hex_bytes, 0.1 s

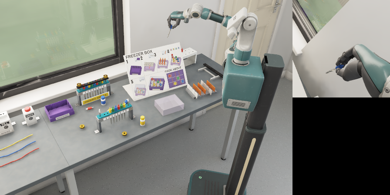R 177 801 1853, -24 91 33, -85 -37 39, 5, tips 15 35 124, 24 54 125, 6 56 125, -10 42 56, -22 42 51. Base. Camera 1163, 0 61 80, 100 -1 0

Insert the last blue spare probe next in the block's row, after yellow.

8FD89D7BF7DC82E819FFF800800800800800800800800800800800800800800800800800800
